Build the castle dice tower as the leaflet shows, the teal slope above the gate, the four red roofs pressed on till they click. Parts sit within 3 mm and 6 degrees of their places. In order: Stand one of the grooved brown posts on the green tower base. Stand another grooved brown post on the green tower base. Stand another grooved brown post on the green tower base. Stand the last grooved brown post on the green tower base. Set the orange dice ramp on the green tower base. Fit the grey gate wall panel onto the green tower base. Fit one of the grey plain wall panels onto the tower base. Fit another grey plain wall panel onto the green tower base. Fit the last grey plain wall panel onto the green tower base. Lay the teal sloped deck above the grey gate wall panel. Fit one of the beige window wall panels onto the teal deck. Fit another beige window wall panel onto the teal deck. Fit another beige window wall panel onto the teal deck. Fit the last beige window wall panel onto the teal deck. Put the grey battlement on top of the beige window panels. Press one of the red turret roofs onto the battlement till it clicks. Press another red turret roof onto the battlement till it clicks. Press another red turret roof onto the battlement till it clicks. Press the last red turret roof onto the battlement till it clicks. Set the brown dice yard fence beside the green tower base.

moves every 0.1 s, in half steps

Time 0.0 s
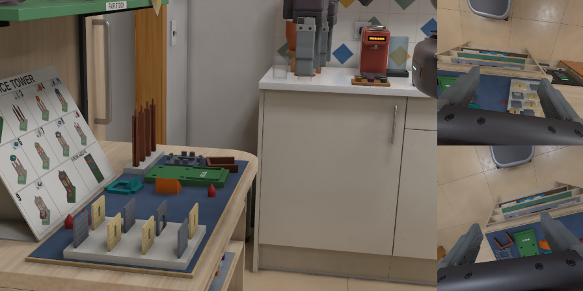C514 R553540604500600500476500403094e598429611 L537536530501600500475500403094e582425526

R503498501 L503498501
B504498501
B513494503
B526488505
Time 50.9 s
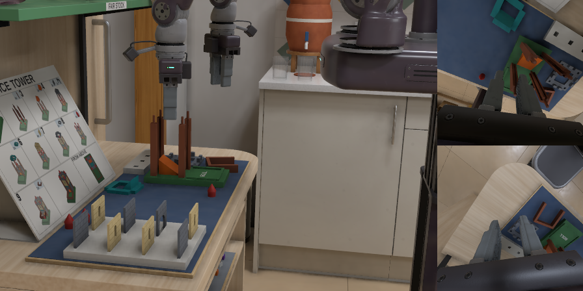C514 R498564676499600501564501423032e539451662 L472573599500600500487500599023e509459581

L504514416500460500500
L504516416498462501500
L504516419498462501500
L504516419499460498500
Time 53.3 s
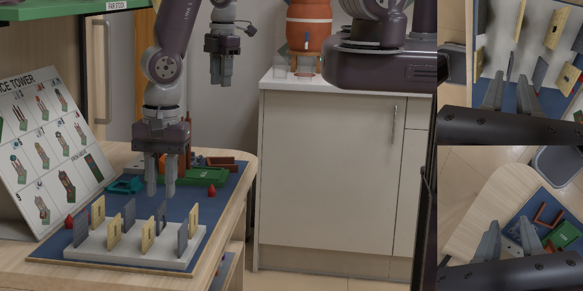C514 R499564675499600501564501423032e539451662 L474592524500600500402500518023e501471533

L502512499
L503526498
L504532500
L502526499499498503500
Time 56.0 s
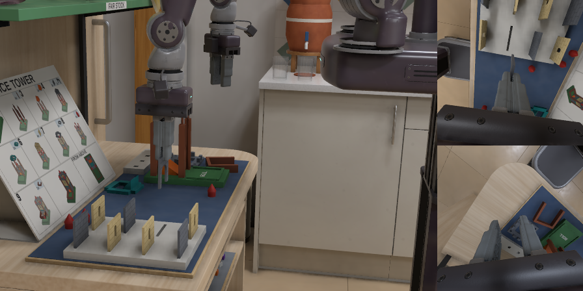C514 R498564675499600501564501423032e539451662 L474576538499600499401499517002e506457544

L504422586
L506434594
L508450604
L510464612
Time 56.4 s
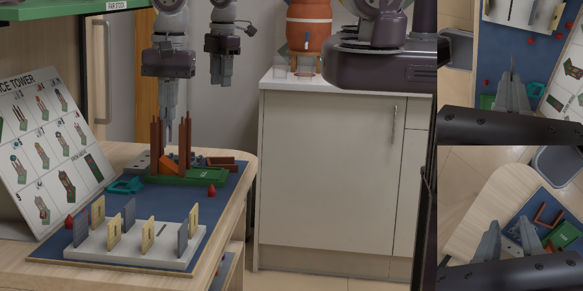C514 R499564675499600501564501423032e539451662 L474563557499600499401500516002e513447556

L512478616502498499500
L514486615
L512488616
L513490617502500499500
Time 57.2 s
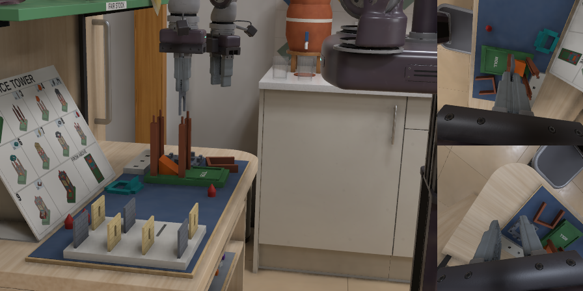C514 R499564676499600501564501423032e539451662 L478557601500600498401500515002e519447582

L509504567
L506514538
L503512517
hold
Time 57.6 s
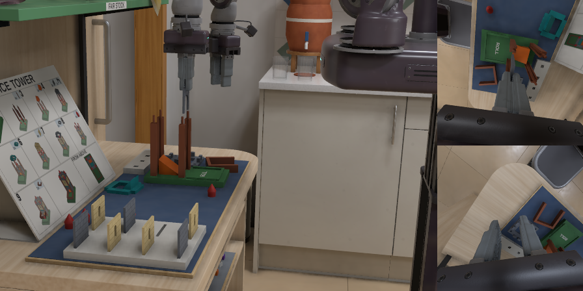C514 R499564676499600501564501423032e539451662 L480559613500600499401501514002e519450587

hold
L502498496
hold
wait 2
L502498496
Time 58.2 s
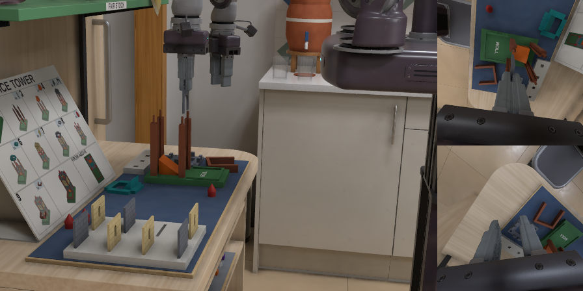C514 R499564676499600501564501423032e539451662 L480559614500600499401500514002e519450587

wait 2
L501498497
hold
L501502497
L502506499
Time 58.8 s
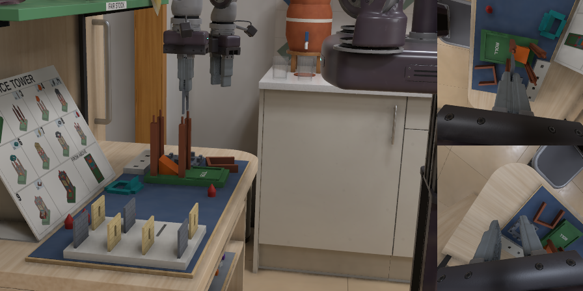C514 R499564676499600501564501423032e539451662 L480559613500600499401500514002e519450587

L502508499
L503510498
L502510496
L502510496
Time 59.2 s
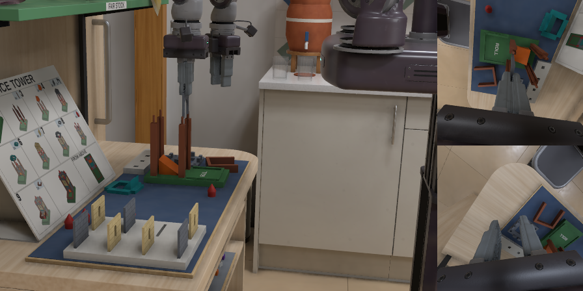C514 R499564676499600501564501423032e539451662 L480562613500600499401500514002e518452588

L502510499
L502510499
L502510499
L501510497
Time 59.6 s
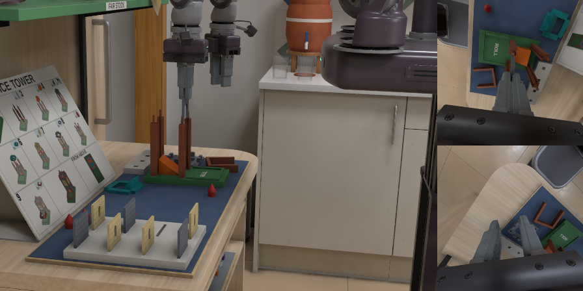C514 R499564676499600501564501423032e539451662 L480564613500600499401500514002e517453588

L503510498
L503510498
L502508499
hold
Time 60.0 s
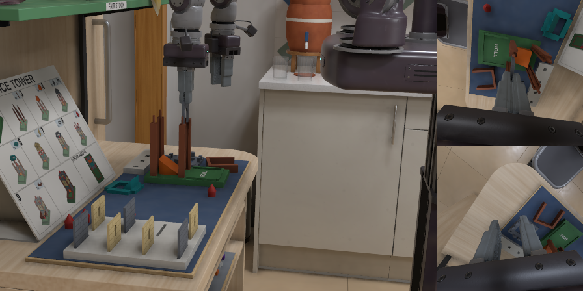C514 R499564676499600501564501423032e539451662 L480566613500600499401500515002e516455589

hold
hold
L501514497
L502532499
L502552499
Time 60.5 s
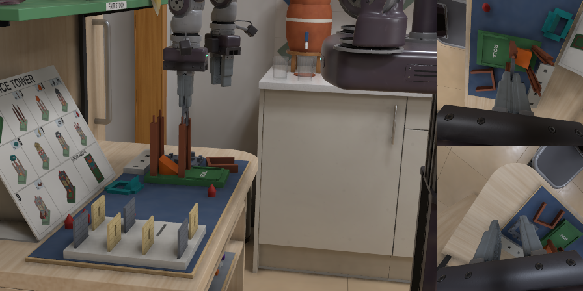C514 R499564676499600501564501423032e539451662 L480570613500600499401501514002e515457590

L502564499
L502572496
L502572496
L502568499
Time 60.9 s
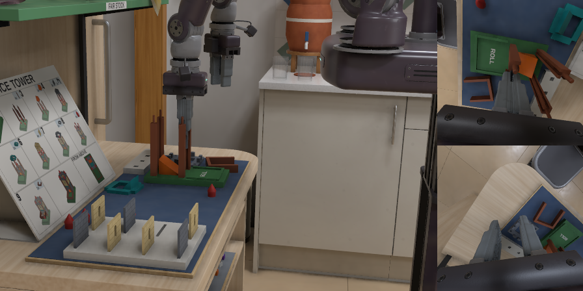C514 R498564676499600501564501423032e539451662 L480582613501600499401501515002e510468593

L502560499
L503546498
L502528499
L502512499
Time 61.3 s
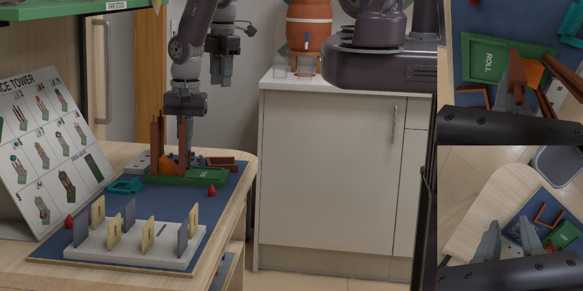C514 R498564676499600501564501423032e539451662 L480595613500600499401501514002e508476594

hold
hold
hold
hold
L501498497500500500513
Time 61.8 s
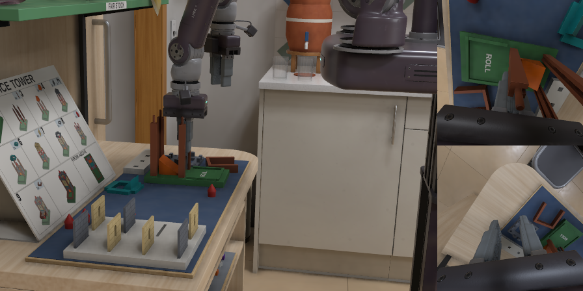C514 R499564676499600501564501423032e539451662 L480595613500600499401500515002e508476594

hold
hold
hold
hold
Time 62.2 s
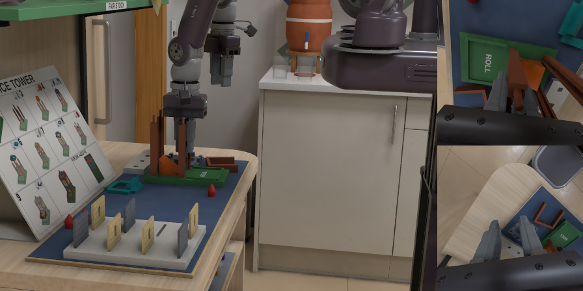C514 R499564676499600501564501423032e539451662 L480595613500600499401500515015e508476594

hold
hold
L502482499
L502460499
L502432499
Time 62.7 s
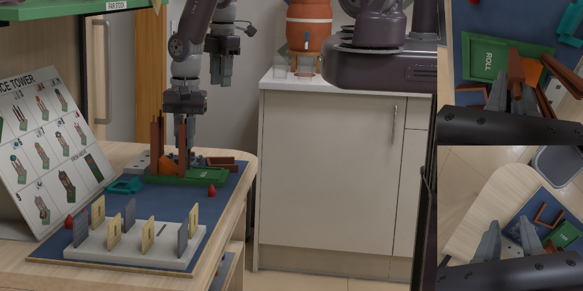C514 R498565676499600501564501423032e539451662 L479591613500600499401500515015e509473594

L503414498
L503410498
L503420494
L499442482
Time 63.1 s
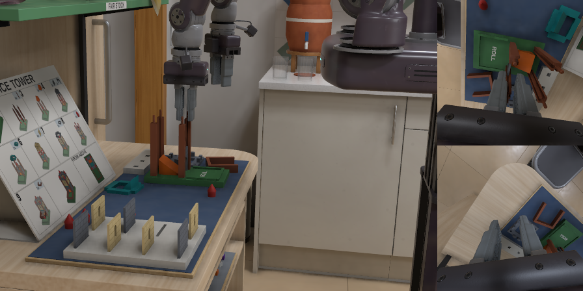C514 R499564676499600501564501423032e539451662 L480574613500600500401500515015e514460590

L493466465500500500508
L485486439
L481496416
L478500399
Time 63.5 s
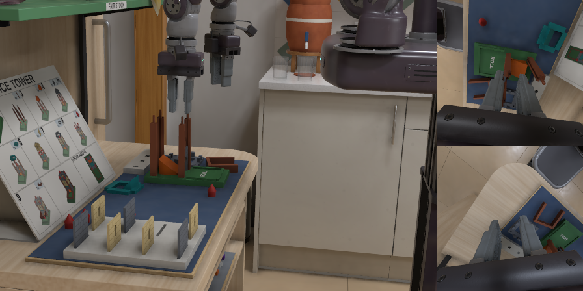C514 R498565676499600501564501423032e539451662 L477570602500600500401500515023e513456583

L479500392499502498500
L478500390
L476500391
L476500391
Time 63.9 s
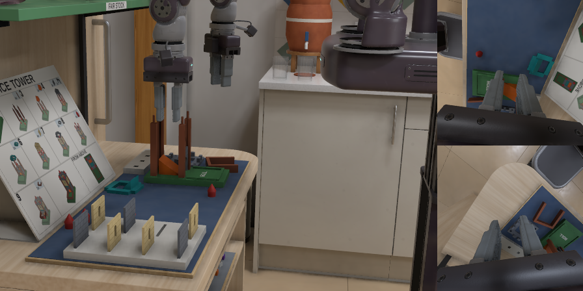C514 R499564676499600501564501423032e539451662 L472570580501600500401501515023e509455570

L478502390
L479506392
L476512391498502501500
L476522396
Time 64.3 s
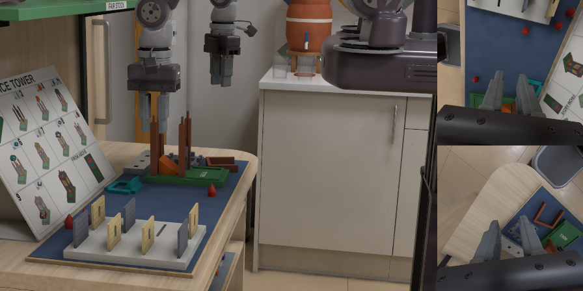C514 R499564676499600501564501423032e539451662 L466572558501600501401501516023e505457556

L478532399
L478544402
L480554405
L483558415498502501500
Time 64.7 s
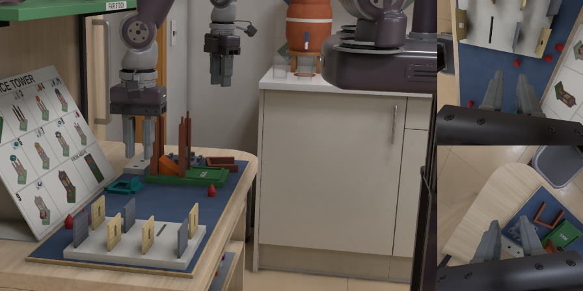C514 R498564676499600501564501423032e539451662 L462581538501600501401501516023e501466543

L485556427
L490548450
L495536475
L499520491
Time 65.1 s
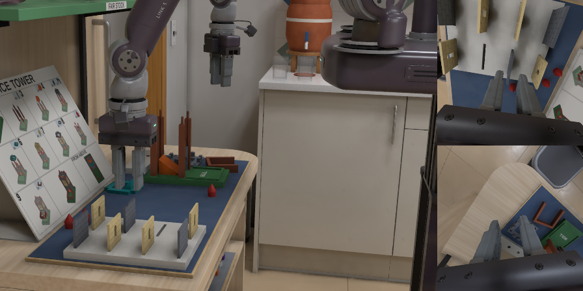C514 R498564675499600501564501423032e539451662 L459591527501600501402501517023e497476536

hold
hold
hold
hold
hold
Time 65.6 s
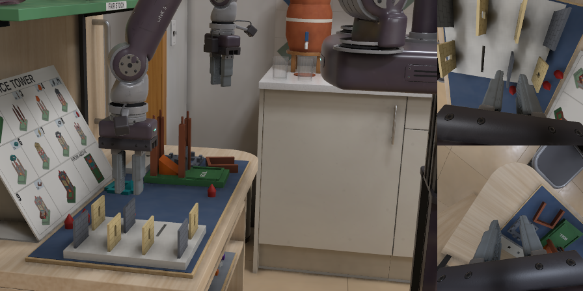C514 R498564675499600501564501423032e539451662 L459592526501600500402501517023e497477536

L501498502
L500498504
hold
hold
hold
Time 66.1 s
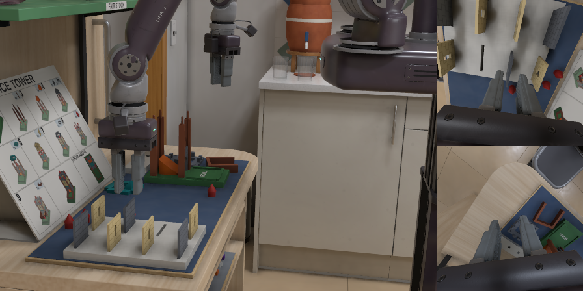C514 R498564675499600501564501423032e539451662 L459592527501600500402501517023e497477536

L504512500
L503528498
L503534498
L502528499
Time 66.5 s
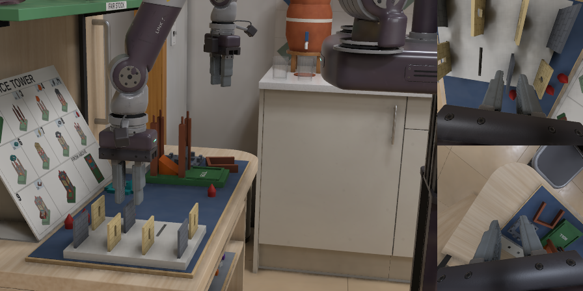C514 R498564675499600501564501423032e539451662 L459597527501600500402501517023e496481536

L503516501
hold
hold
L501496502499500503476
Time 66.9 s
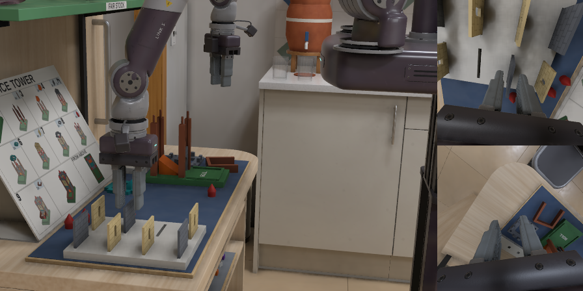C514 R499564675499600501564501423032e539451662 L459599527501600500402500517022e496483536

hold
L502498499500500500500
hold
L503498501
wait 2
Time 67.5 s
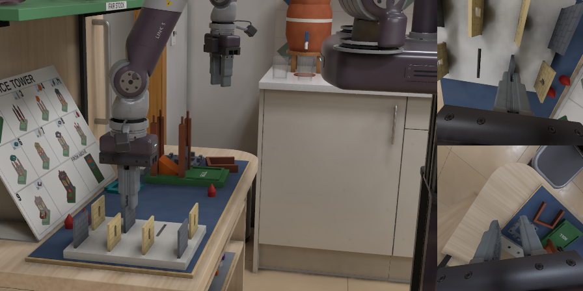C514 R498564675499600501564501423032e539451662 L459599527500600500402500517002e496483536

L503480501
L502462503
L500448516
L501444534
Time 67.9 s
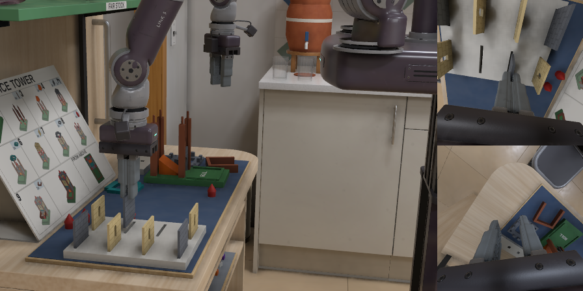C514 R498564675499600501564501423032e539451662 L459594527500600500401500517002e497477537

L501434557
L499424574
L499418582
L500418583502498499500
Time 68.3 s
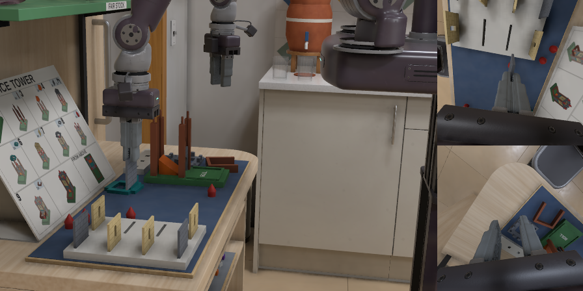C514 R498564675499600501564501423032e539451662 L458578541500600499401500517002e501465546

L499422586
L502430591
L505442599
L507456607
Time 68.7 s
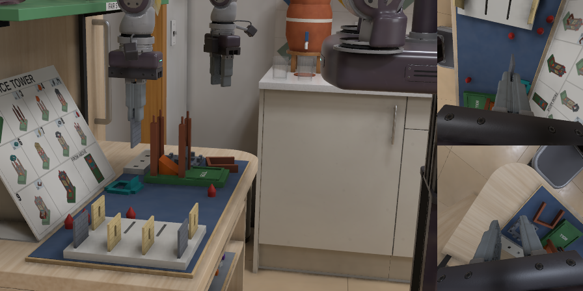C514 R499564675499600501564501423032e539451662 L459564560500600499401500516002e506455557

L507472612502498499500
L509482615
L512486616
L514488615
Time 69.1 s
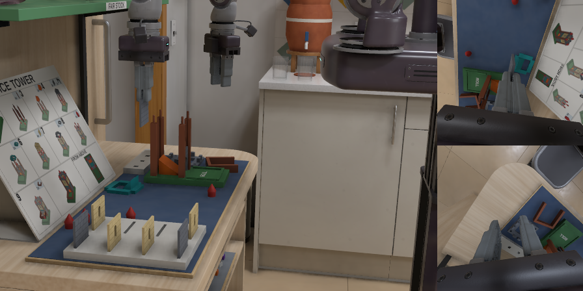C514 R498564676499600501564501423032e539451662 L460559583500600499401500515002e509453570

L514490615502498499500
L513490613
L511490607
L511492593
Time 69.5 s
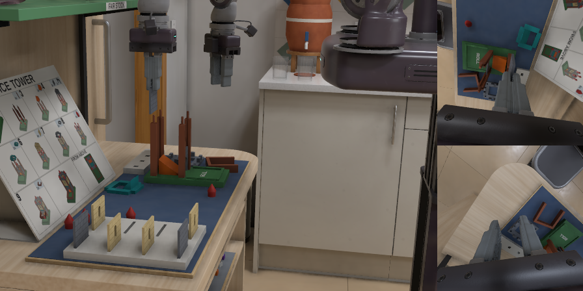C514 R499564676499600501564501423032e539451662 L462557606500600499401501514002e511456582

L508502565
L506512538
L502510515
L502504503
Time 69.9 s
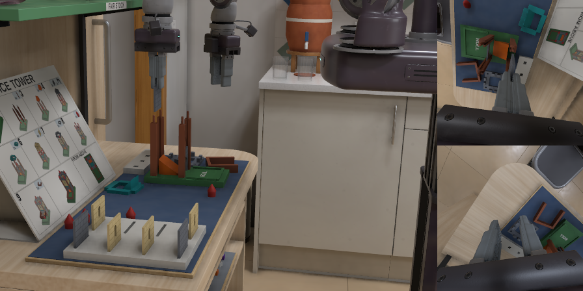C514 R499564676499600501564501423032e539451662 L463559616501600499401501514002e511459588

hold
hold
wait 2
L502498496
hold
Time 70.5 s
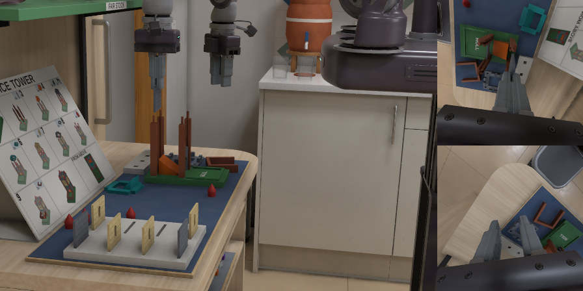C514 R499564676499600501564501423032e539451662 L463559616500600500401500514002e511459588

hold
hold
L501502497
L501506497
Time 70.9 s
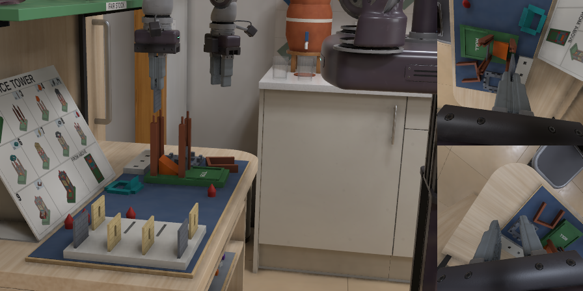C514 R499564676499600501564501423032e539451662 L463560616501600500401501514002e511459588

L502508499
L502508499
L503510498
L503510498
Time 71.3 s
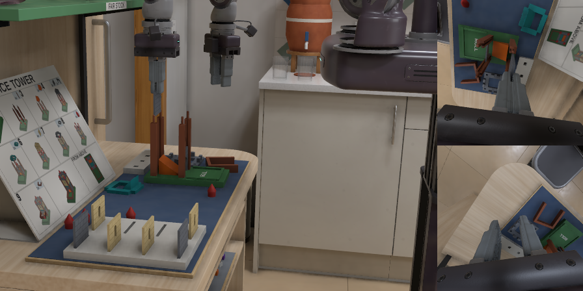C514 R498564676499600501564501423032e539451662 L463561616500600500401500514002e510461588

L503510498
L501510497
L501510497
L502510499
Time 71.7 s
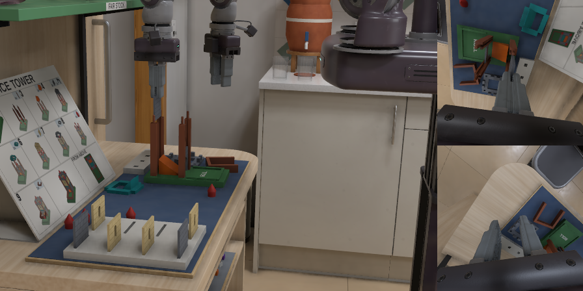C514 R499564676499600501564501423032e539451662 L463564615501600500401501514002e509462588

L502508499
L502508499
L502506499
L503504498
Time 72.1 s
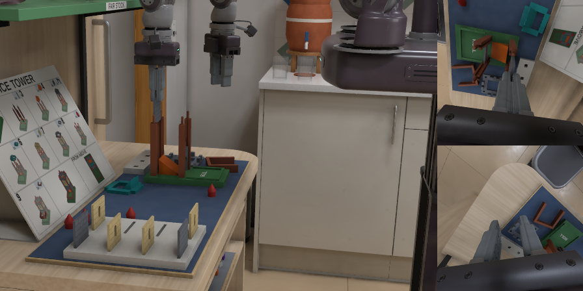C514 R499564676499600501564501423032e539451662 L463566616500600500401500514002e509463589

hold
hold
hold
L501514497
L501532497
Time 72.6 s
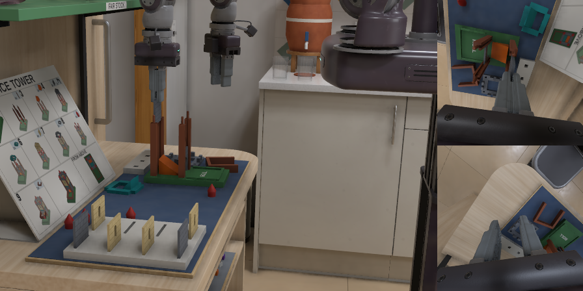C514 R499564676499600501564501423032e539451662 L463567616500600500401500514002e509464589

L502552499
L502564499
L502572499
L502570499
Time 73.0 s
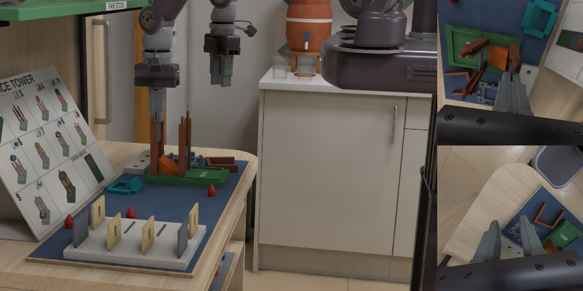C514 R498564676499600501564501423032e539451662 L463580616501600500401501514002e505473591

L502568499
L502562499
L501546497
L502528496
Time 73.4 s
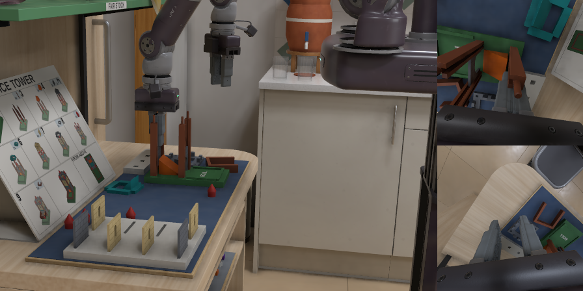C514 R498564676499600501564501423032e539451662 L463593616501600500401501514002e503483592

L502512499
L502504499
L502498499
hold
L502498499500500500513
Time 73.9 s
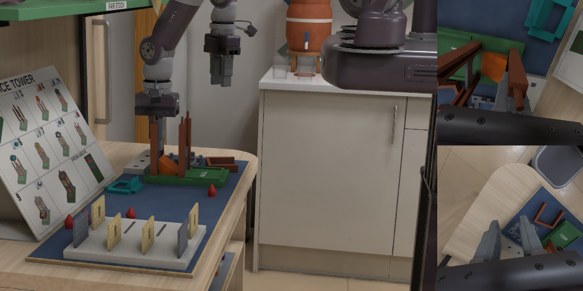C514 R499564676499600501564501423032e539451662 L463595616500600500401500514002e503485592

hold
hold
hold
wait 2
L502478496
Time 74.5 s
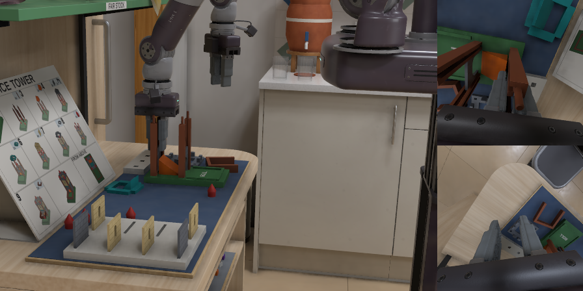C514 R499564676499600501564501423032e539451662 L463595616501600500401501514015e503485592

L502456496
L502426499
L503410498
L503408498
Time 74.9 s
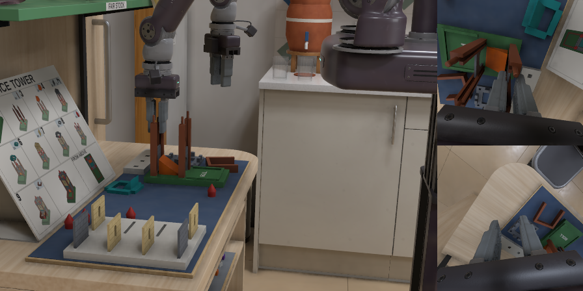C514 R498564676499600501564501423032e539451662 L463585616500600500401500514015e505474591

L500420493
L498446476
L496472454497500499508
L494492422
